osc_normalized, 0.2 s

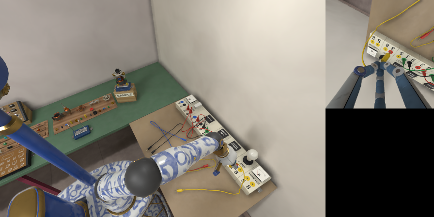R 607 -159 246, 42 -25 -87, 16 97 -20, 0, tips 0 -6 148, 4 4 149, -7 5 149. Base. Camera 233 -305 1052, 24 60 -76, 88 -47 -10

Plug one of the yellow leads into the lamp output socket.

[0.242, -0.041, -0.179, -0.136, -0.071, 0.026, 0.96, 0.000, 0.000, 0.000, 0.000, 0.000, 0.000, 0.000, 0.000, 0.000, 0.000, 0.000, 0.000]
